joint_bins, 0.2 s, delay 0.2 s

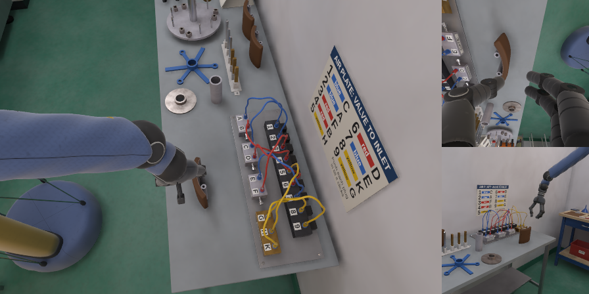R joints 53 132 -105 98 -30 29 -41, 54 -953 254, 28 9 -96, -28 96 0, 38, tips 0 -31 177, 15 29 178, -15 29 178. Torso joints 900. Base. Camera -246 -1127 1041, 46 8 -88, 14 -99 -1

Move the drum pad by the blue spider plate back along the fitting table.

done
